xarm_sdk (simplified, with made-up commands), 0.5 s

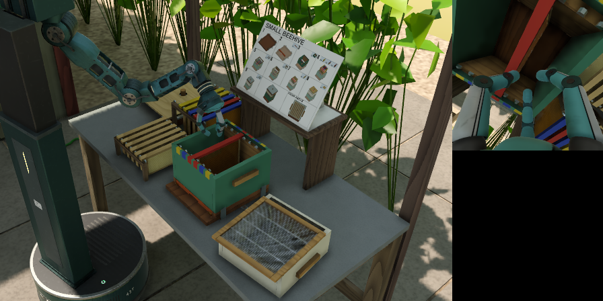R 328 -496 232, -4 -22 -97, 22 95 -23, 35, tips 0 -25 153, 23 13 152, -22 13 153. Base. Camera -912 -1509 1360, 63 49 -61, 62 -79 1
arm.set_servo_cartesian([327.9, -496.2, 232.3, -166.9, 0.3, 167.2])
arm.set_gripper_position(203)
arm.move_thumb(0.0, -25.3, 152.6)
arm.move_index(23.0, 13.3, 152.3)
arm.move_middle(-22.5, 13.0, 152.7)
base.move(0.0, 0.0, 0.0)

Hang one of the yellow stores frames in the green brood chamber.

arm.set_servo_cartesian([405.6, -403.7, 236.9, -167.2, -0.3, 166.4])
arm.set_gripper_position(204)
arm.move_thumb(0.0, -25.4, 152.6)
arm.move_index(23.1, 12.7, 152.2)
arm.move_middle(-22.8, 13.1, 152.6)
